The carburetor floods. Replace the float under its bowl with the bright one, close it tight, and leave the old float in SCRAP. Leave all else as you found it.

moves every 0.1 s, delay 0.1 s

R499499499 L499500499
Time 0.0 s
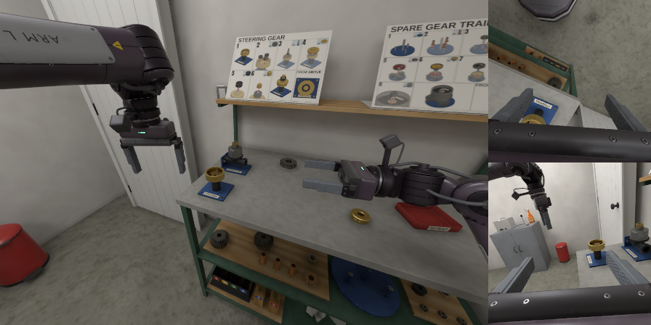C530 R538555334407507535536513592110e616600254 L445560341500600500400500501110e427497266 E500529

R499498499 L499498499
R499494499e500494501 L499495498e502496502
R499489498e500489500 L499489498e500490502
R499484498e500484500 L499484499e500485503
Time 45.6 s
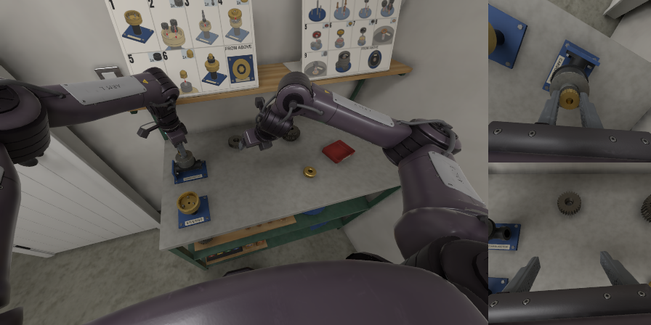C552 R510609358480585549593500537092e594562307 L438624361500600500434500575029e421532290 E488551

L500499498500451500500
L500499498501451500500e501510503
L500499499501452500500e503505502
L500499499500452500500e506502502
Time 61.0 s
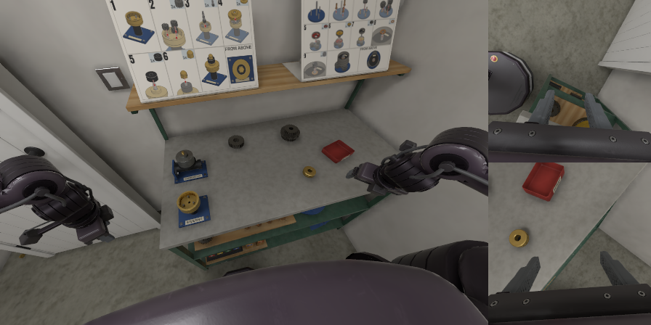C552 R604618321526587543585500448092e629551232 L392637286482598499443490581046e370543228 E488551

L482511471495518503500e500519468
L482511472495517503500
L482510472495517503500
L483509472496517503500e506510468
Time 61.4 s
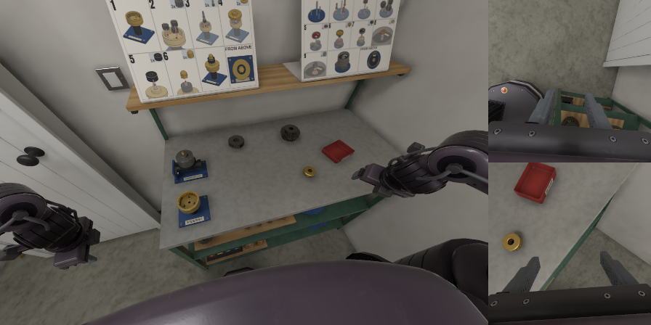C552 R607618319527587542584500446092e629549230 L384642273476597497467495594046e370552213 E488551

L484508475496515503500e506503471
L488506480497511503500e505499480
L492504488498507502500e503499488
L497502494499504501500
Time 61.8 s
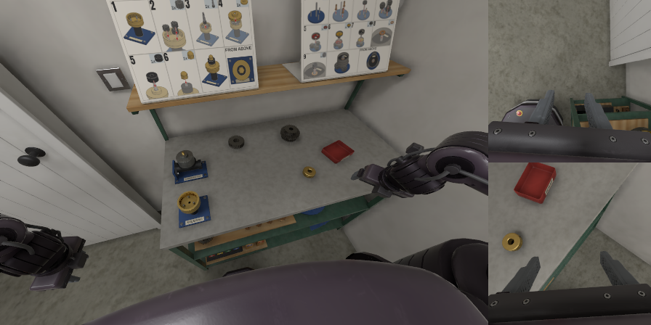C552 R607618320527587542584500446092e629549230 L378646263471596497488499599046e373555201 E488551

hold
hold
L500499499
hold
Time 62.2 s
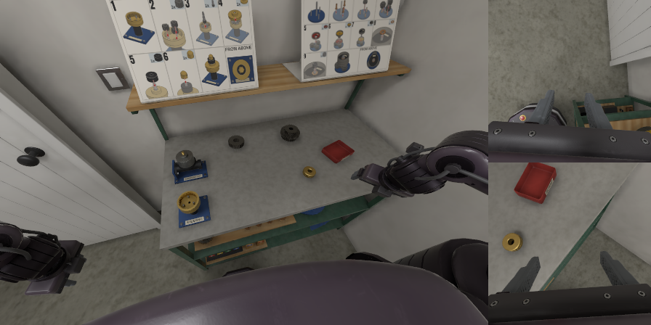C552 R607618320527587542584500446092e629549230 L377646262471596497492500600046e374555199 E488551

hold
L501500500
hold
hold
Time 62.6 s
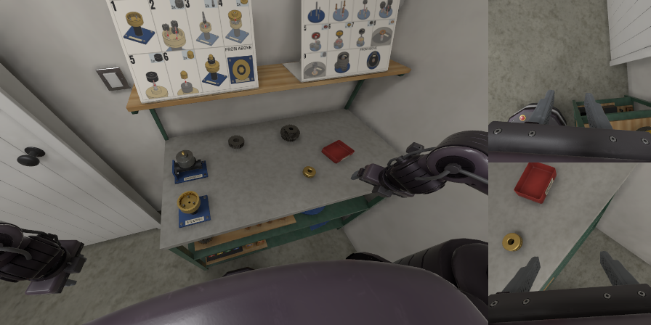C552 R607618320527587542584500446092e629549230 L377646262471596497492500600046e374555199 E488551

hold
E506500
E527500
E558498
E592497
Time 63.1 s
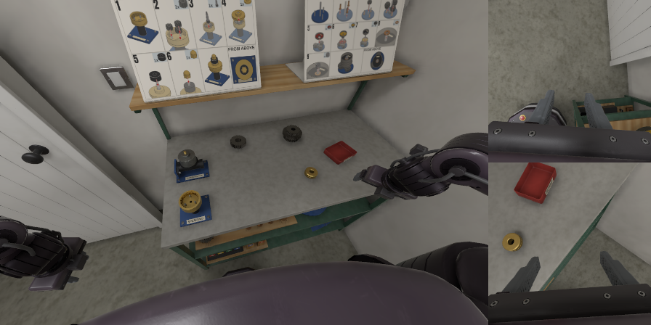C552 R610618316529587541582500443092e629549226 L378646266471596498495500600046e373555203 E490551

E620496
E639495
E646495
E640495
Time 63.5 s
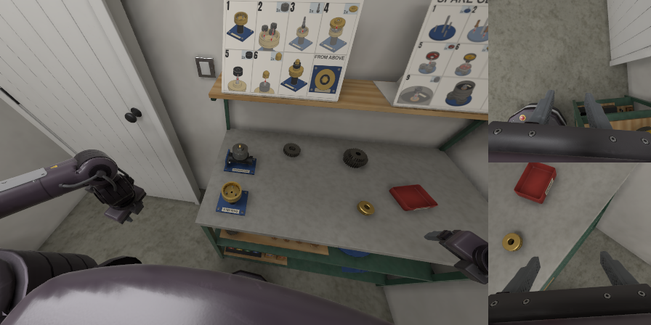C551 R637618258544587524548500412092e614549169 L407647317473596512540500592046e375555263 E516550

E623495
E595496
E560498
hold
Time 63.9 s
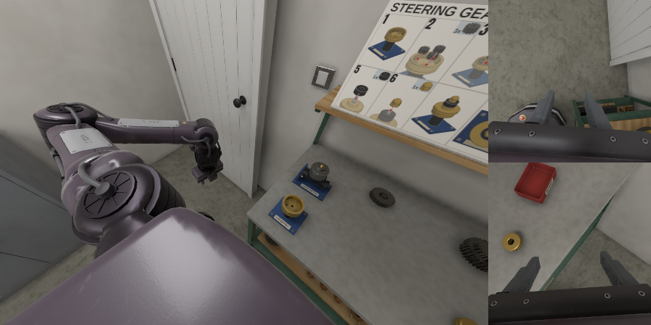C550 R630619176550587495490500400092e561550116 L473647354484596525585500553046e416556328 E551549

hold
hold
hold
hold
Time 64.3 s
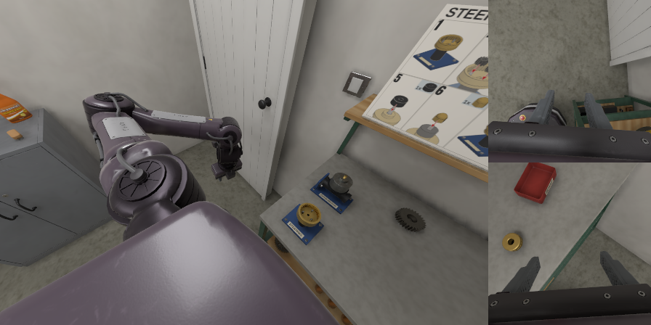C549 R626619168549587492484500401092e553550112 L481647356486596526588500547046e422556333 E554549

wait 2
B500504500
B500512500
B499522500
B498531500
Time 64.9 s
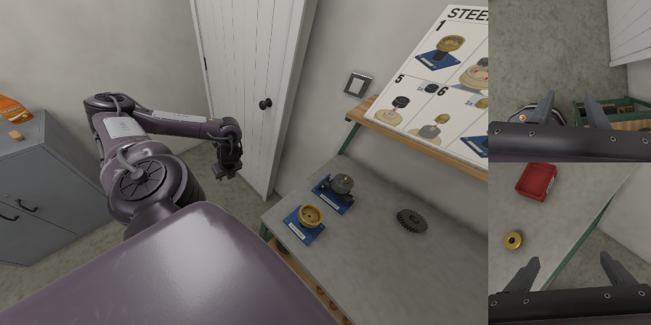C549 R626620168549587492484500401092e552550112 L481647356486595526588500547046e422556334 E554549

B498540500
B498547501
B498553501
B498557500
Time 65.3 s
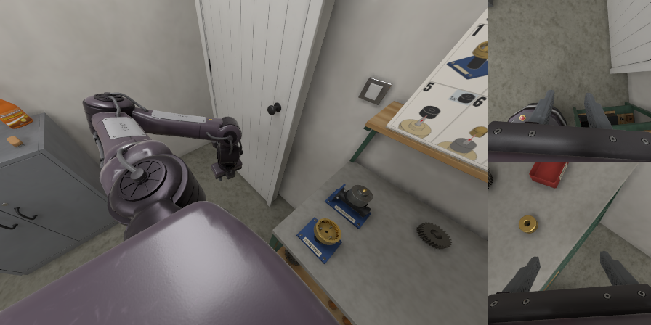C549 R626619168549587492484500401092e553550112 L481647356486596526588500548046e422556334 E554549

B498560500
B498562500
B498562501
B497561501
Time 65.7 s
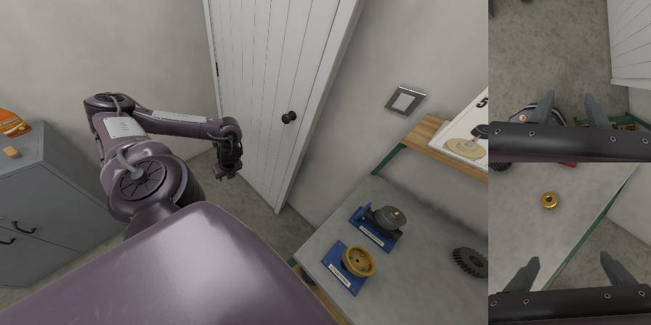C549 R626619168549587492484500401092e555550109 L481647356486596526588500547046e424556331 E554549

B497558501
B498553500
B499546500
L501498498500500500500 B499539500
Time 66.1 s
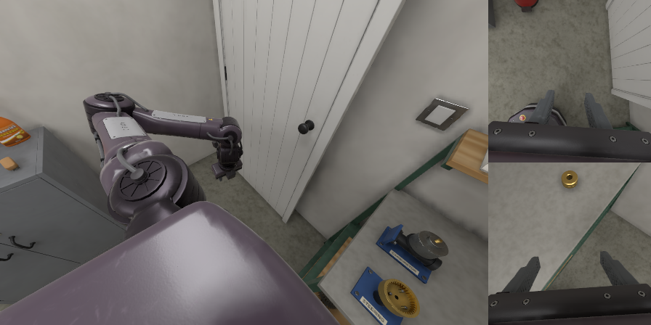C550 R626618167549587492484500401092e555550109 L481648355486596526588500547046e425556331 E555549

B499531500
B499522500
B499512500
B500505500
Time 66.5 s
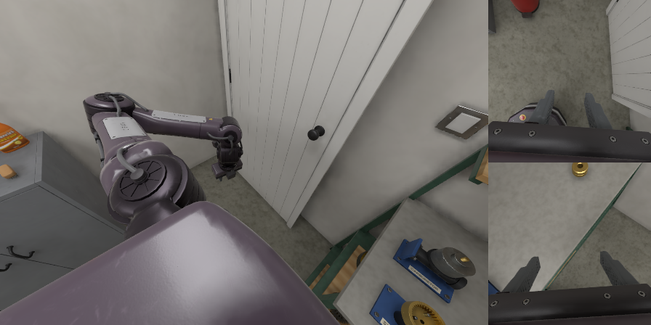C550 R627619167549587491484500401092e554550110 L482647355486596525588500547046e424556332 E555549

B501504500
B503509500
B505516500
B508522500
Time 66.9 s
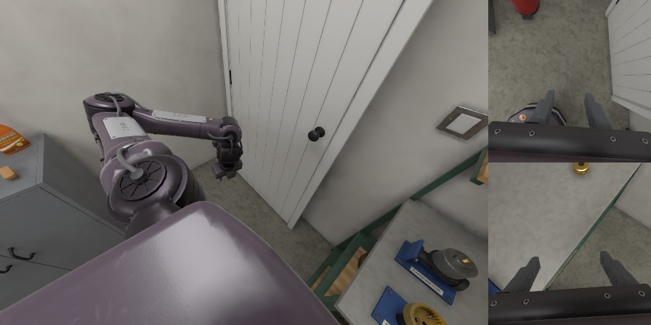C549 R626620168549587492484500401092e552550113 L481647356486595526588500547046e422556334 E554549

B510527500
B511532500
B512536500
B514541500
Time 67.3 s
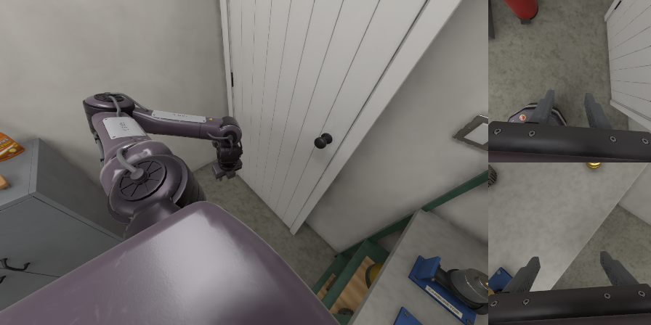C549 R626619168549587492484500401092e554550110 L481647356486596526588500548046e423556331 E554549

L499500500 B516545500
B517549500
B519553500
B520557500
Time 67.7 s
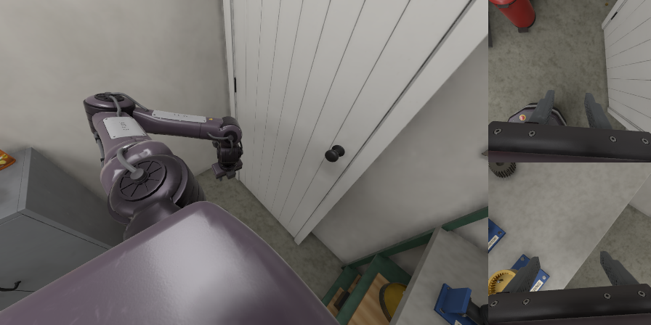C549 R626619168549587492484500401092e554550109 L481647356486596526588500547046e423556331 E554549

B521559500
B521561500
B522564500
B523566499
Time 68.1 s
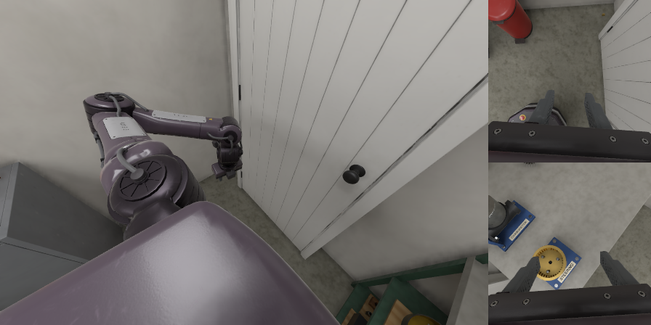C549 R626619168549587492484500401092e554550108 L481647356486596526588500547046e423556330 E554549

B523567499
B523567500
B524567500
B524567500
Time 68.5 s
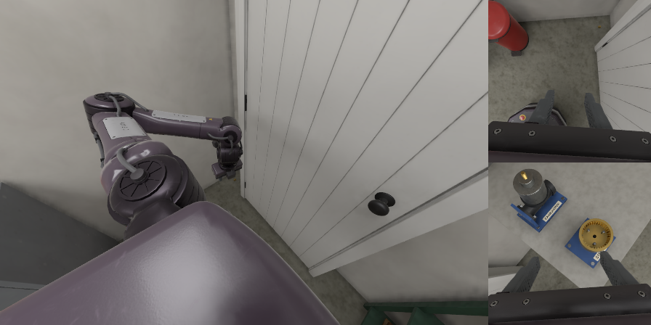C550 R626619168549587492484500401092e553550112 L481647356486596526588500547046e423556333 E554549

B523567500
B522565500
B522564500
B522561500
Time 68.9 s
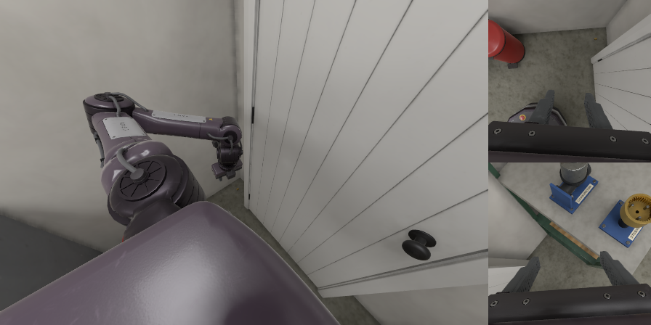C550 R626619168549587492484500401092e554550108 L481647356486596526588500547046e423556329 E554549

B521559500
B520556500
B518553500
B517548500
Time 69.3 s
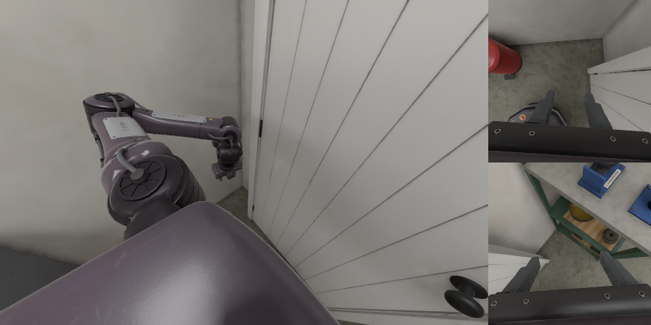C550 R626619168549587492484500401092e554550108 L481647356486596526588500547046e423556330 E554549

B515544500
B514540500
B512536499
B511531499
